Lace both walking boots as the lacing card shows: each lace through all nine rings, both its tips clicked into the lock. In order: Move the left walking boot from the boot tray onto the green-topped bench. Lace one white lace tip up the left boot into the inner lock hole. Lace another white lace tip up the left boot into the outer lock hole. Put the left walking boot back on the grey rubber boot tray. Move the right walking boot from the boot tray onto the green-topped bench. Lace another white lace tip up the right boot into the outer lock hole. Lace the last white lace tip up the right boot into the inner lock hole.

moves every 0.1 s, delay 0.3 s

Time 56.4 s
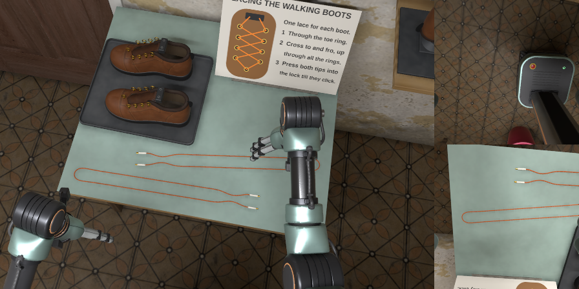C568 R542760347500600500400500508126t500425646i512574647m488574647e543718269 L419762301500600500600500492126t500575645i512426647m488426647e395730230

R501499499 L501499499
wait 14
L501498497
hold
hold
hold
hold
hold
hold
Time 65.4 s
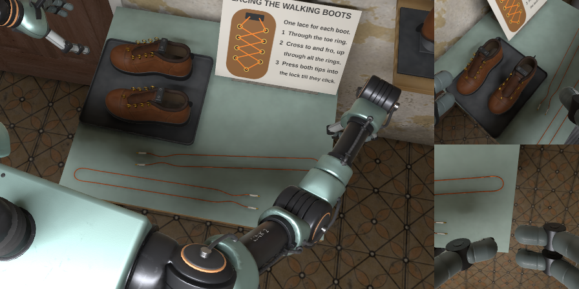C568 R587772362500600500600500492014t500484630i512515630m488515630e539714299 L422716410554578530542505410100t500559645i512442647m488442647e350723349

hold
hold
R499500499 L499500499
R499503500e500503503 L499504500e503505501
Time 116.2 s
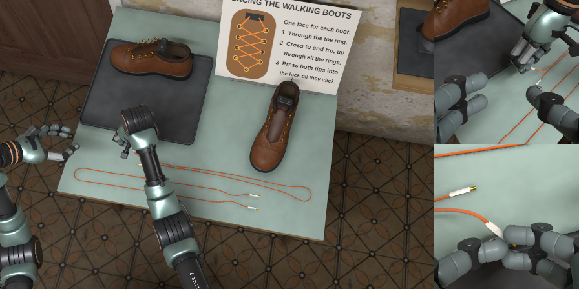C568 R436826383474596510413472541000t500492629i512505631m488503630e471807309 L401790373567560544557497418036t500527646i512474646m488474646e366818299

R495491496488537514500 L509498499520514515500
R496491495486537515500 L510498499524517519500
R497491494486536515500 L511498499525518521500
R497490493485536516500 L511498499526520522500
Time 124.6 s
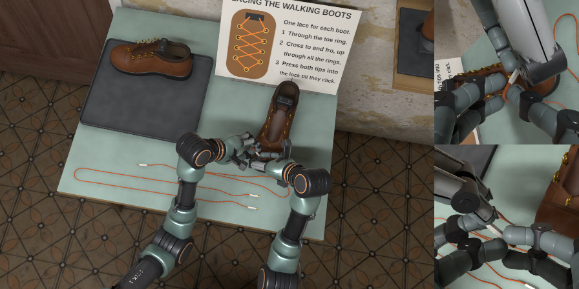C568 R532805361456572554590539522000t500492629i512505630m488503630e540818275 L527798365568569525453567442000t500507646i512492647m488492647e469818303

Rt500496500i500504500m500504500 Lt500495498i500505498m500505498
Rt500495500i500505500m500505500 Lt500490495i500508496m500508496
Ri500505500m500507501 Lt500492496i500507497m500507497
hold
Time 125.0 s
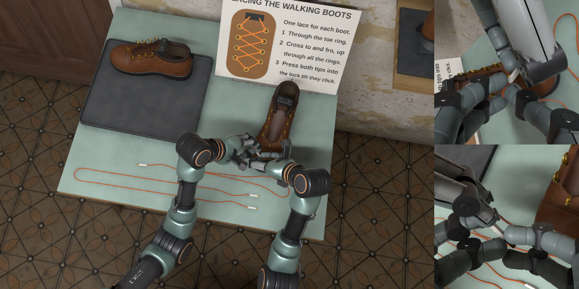C568 R532805361456572554590539522000t500491629i512507630m488504630e540818275 L527798365568569525453567442000t500506648i512494648m488494648e469818303

Rm500504501
hold
R500499499
R502500497 L499500500
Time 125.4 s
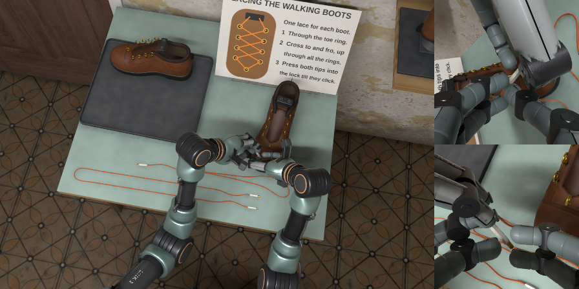C568 R532805361456572554590539522008t500487629i512512630m488511630e540818275 L527798365568569525453567442000t500506647i512494648m488495648e469818303

R505500495 L499501501498498500500
R511497490 L499503505494493499500
R517495487499502500500 L499505509490487499500
R521495488496508502500 L499509514486481499500
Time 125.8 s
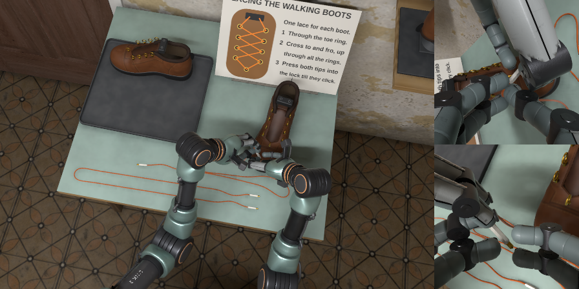C568 R533805360456572554590539522009t500487629i512512630m488512631e541819275 L527799365568569525453567442000t500506647i512494648m488495648e469818303

R523497493492516504500 L499511516483477499500
R522502502489527507500 L498513518481475499500
R521508509486535509500 L498513519481475499500
R520512512485539510500 L498511518483477499500
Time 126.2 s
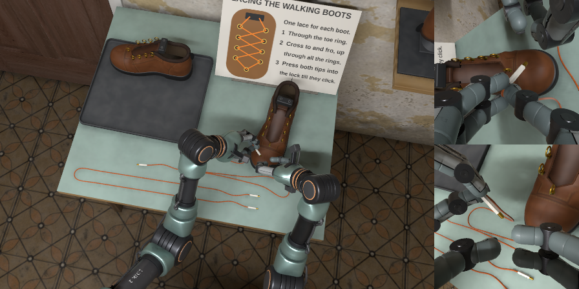C568 R540804356458573554590541514009t500486629i512512630m488512631e546819273 L527802370563573527467556424000t500506647i512494648m488495648e469816304

R521512512486541510500 L498511517484478499500
R520511510489541509500 L498508512488484499500
R519509508491539508500 L498504507492489500500
R515506505493531506500 L499501502
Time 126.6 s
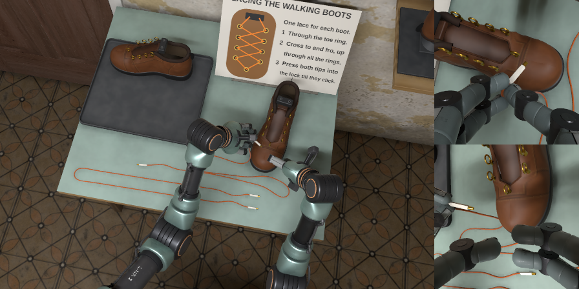C568 R550808359476579556577551462009t500486629i512512630m488512631e545818274 L527808378553581526497532405000t500506647i512494648m488495648e468811308

R511503503496521503500
R505501501498510501500
hold
R499499499500501500500
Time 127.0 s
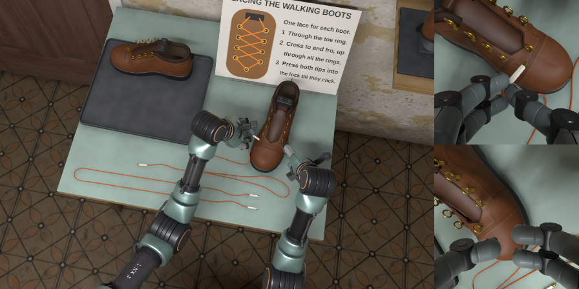C568 R558812362494584554542551425009t500486629i512512630m488512631e543817275 L526810381549583525510522403000t500506647i512494648m488495648e468808310

hold
hold
R498503503500497506500 L503502501500498498500
R496506508498495513500 L506507502499496496500
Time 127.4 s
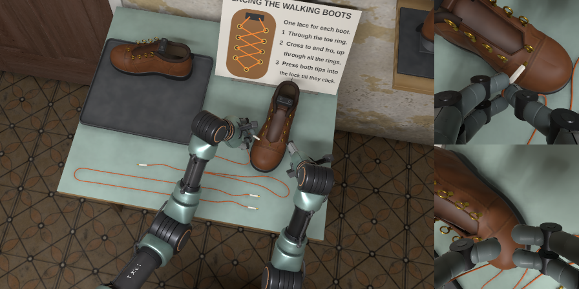C568 R559812363497585553537550422009t500486629i512512630m488512631e542817276 L526810381550583525510523403000t500506647i512494648m488495648e468809310

R496507512497493521500 L510513503499496495500
R496505512496492527500 L511516503499496495500
R498502508496494525500 L509516501
R499499504498497519500 L506513499
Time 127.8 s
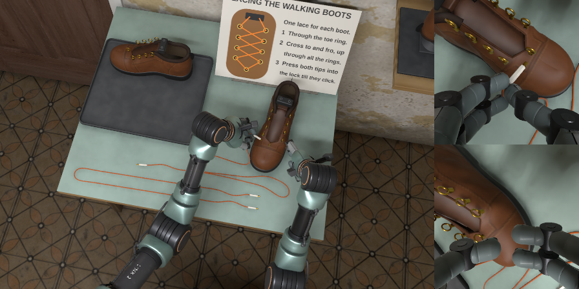C568 R557814364488584552536553423009t500486629i512512630m488512631e546816276 L527811382551582525513522403000t500506647i512494648m488495648e468810309

R499498500500499510500 L502507498
R499498499 L500503498
L500500499
hold
